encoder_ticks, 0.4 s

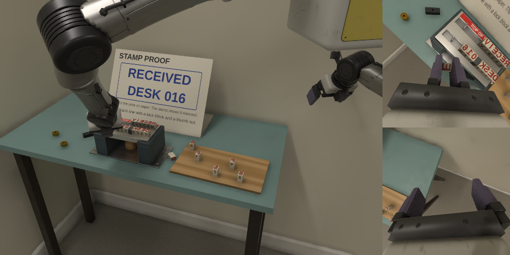R joints -33 2 -24 134 -24 -69 20, 262 -120 961, 57 0 -82, 0 -100 0, 94. L joints -36 71 -14 92 -37 -11 -68, 320 594 899, 70 7 -71, 10 -99 0, 18. Torso joints 536. Base. Camera -592 498 1422, 84 -17 -52, -20 -98 0
1668,2065,1772,3567,1779,1268,2276,94,1639,2856,1890,3091,1626,1925,1280,18,536,0,0,2048

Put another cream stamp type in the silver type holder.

1668,2065,1773,3569,1779,1266,2275,94,1851,2849,1775,3155,2034,1599,1099,13,536,0,0,2048
